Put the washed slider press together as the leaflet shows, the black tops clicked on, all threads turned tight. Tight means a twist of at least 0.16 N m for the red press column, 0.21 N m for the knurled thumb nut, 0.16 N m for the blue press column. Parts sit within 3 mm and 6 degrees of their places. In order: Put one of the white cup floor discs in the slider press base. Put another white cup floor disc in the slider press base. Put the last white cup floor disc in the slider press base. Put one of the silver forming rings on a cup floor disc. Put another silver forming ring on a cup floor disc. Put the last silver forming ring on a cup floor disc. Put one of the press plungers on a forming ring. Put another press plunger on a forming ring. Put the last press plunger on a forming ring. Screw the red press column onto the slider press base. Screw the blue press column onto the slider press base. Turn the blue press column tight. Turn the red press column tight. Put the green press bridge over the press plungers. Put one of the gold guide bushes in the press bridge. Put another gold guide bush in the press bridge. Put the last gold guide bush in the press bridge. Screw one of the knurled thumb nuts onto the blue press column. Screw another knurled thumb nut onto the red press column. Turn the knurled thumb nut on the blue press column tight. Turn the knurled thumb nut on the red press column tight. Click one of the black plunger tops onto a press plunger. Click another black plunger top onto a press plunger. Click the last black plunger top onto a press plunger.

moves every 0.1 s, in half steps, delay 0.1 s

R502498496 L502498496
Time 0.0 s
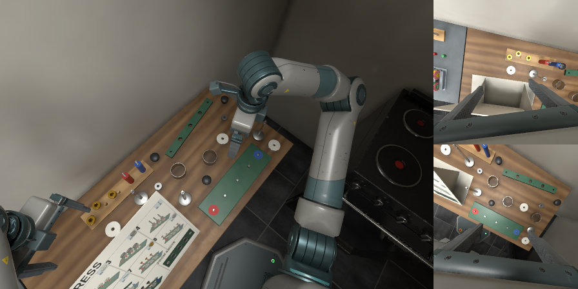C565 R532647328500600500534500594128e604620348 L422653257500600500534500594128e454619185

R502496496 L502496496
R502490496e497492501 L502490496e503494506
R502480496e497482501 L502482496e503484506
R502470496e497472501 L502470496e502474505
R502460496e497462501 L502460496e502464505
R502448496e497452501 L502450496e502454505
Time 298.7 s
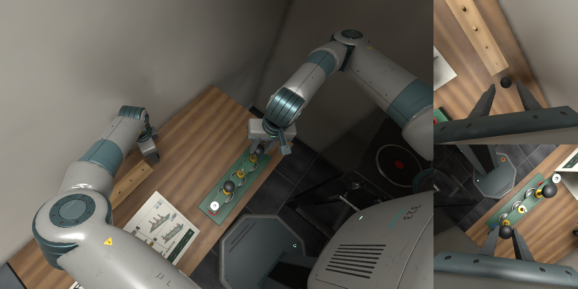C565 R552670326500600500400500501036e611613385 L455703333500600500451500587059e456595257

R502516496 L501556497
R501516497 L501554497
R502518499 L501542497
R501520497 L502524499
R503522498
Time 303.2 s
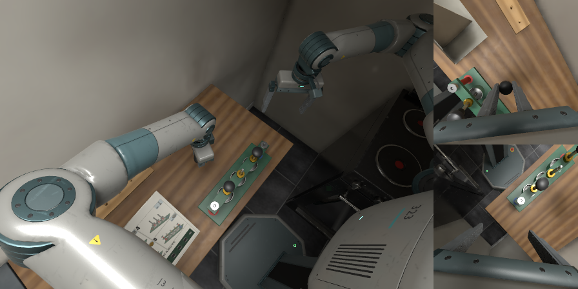C565 R576662364500600500400500501128e657600388 L504680321499600501460499592036e458573260

L633432461499508498500
L634442460499508498500e554458556
L633458461499508498500
L608488466
L576512476
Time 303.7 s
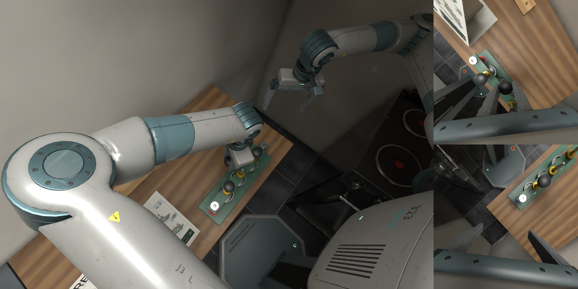C565 R576662366500600500400500501128e658599387 L529668314500600501465499594036e467564269

L542520484
L517516490500502500500
L506506494
hold
L502498496500500500500
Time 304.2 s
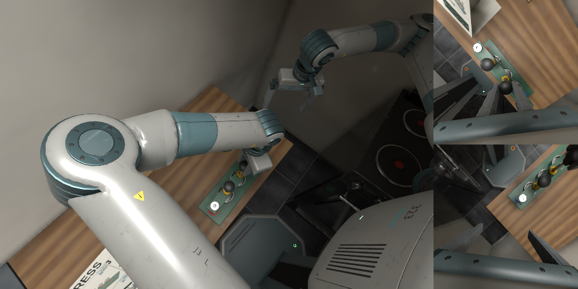C565 R576662366500600500400500501128e658599387 L539670311500600500467500594036e472566275

hold
hold
hold
hold
hold
hold
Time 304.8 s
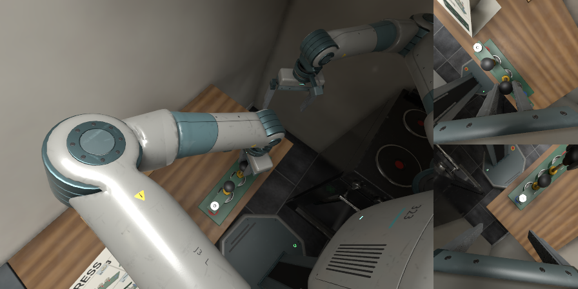C565 R576662366500600500400500501128e658599387 L539670311500600500467500594036e472566275

L498504497
L498510497
L498514497
L499516498
L501516497
L501516497
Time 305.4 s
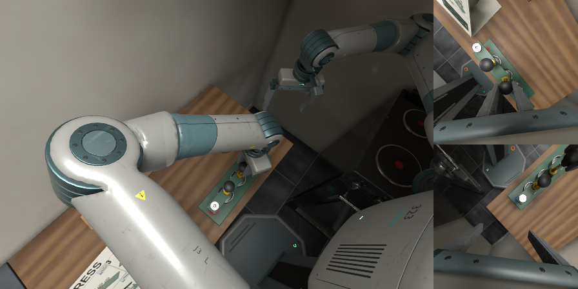C565 R576662366500600500400500501128e658599387 L539673311500600500467500594036e472567275

L501520497
L500522496
L500524496
L500522496
L500524496
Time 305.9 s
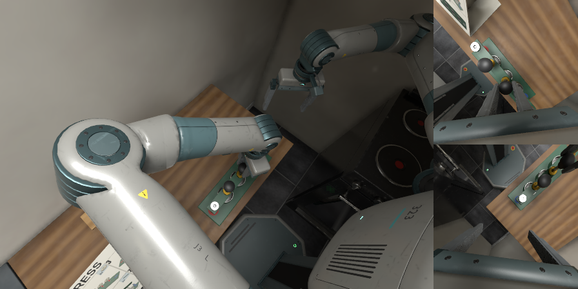C565 R577662366500600500400500501128e658599387 L539675311500600501467499594036e472570276

hold
hold
hold
L498508497
L498496497
L500486496
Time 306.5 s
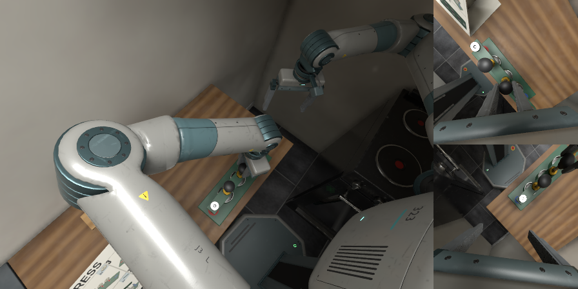C565 R577663366500600500400500501128e658600387 L539676311500600500467500594036e472570276

L500478496
hold
L501488495
hold
hold
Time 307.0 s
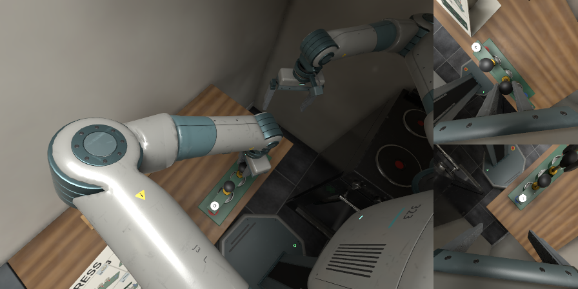C565 R576662366500600500400500501128e658599387 L539674311500600500467500594036e471569275

hold
L499498498
hold
hold
L501500497
L501506497
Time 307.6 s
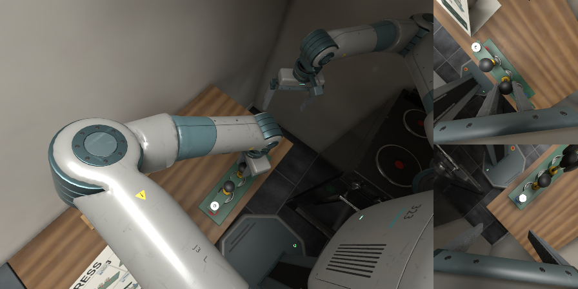C565 R576662366500600500400500501128e658599387 L539674311500600500467500594036e471569275

L501510497e506504506
L501510497500500500516
L501506497
hold
L500502496
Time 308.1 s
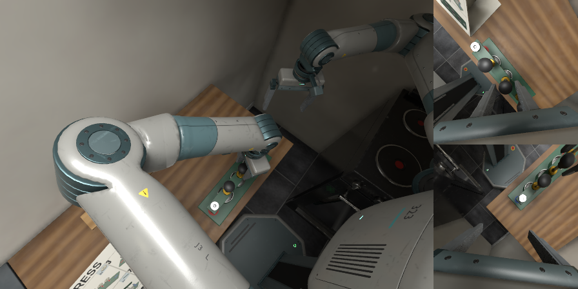C565 R576662366500600500400500501128e658599387 L539675311500600500467500594052e472569276

hold
hold
hold
L501480497
L497460495500500500508
L488436484
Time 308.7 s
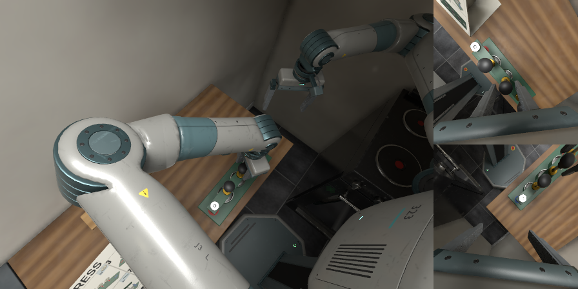C565 R576662366500600500400500501128e658599387 L539676311500600500467500594052e472569276

L472426465500500500523
L447436438
L421458414500500500519e430462402
R500498496 L404478394e417476380
L398490386500500500520e417484368
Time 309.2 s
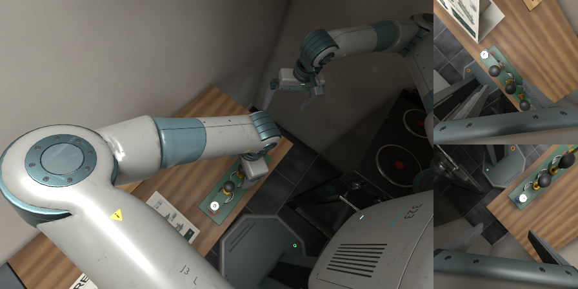C565 R577662366500600500400500501128e658599387 L533664304500600500467499594099e465561266

L396494383e420492357
L400494387498500501509e430494355
L415496404e443498369
L435496422e457500393
L460498452e474500432
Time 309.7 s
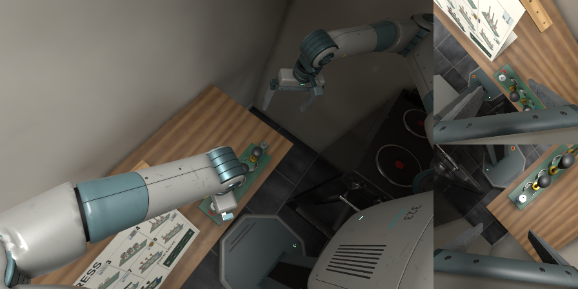C565 R576662366500600500400500501128e658599387 L513663283500600501467499594128e450558239

L479498473
hold
hold
hold
hold
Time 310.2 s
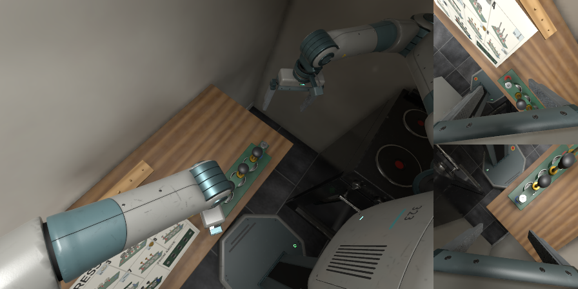C565 R576662366500600500400500501128e658599387 L508662277500600500467500594128e447558230

hold
hold
hold
hold
hold
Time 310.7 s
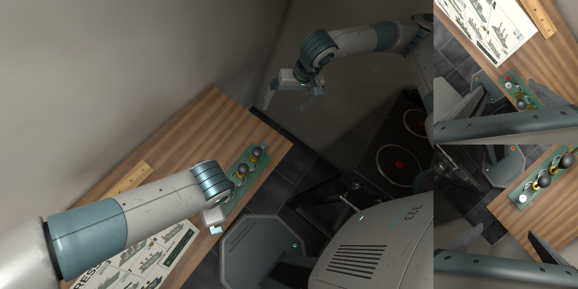C565 R576662366500600500400500501128e658599387 L508662277500600500467500594128e447558230

hold
hold
hold
hold
hold
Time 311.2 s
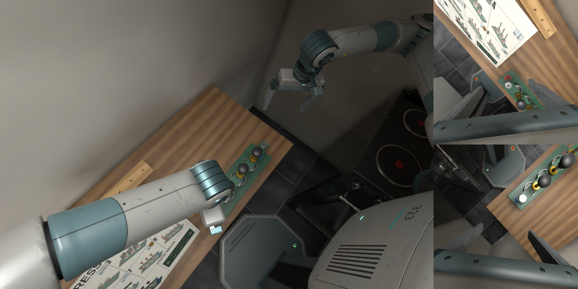C565 R576662366500600500400500501128e658599387 L508662277500600500467500594128e447558230

done
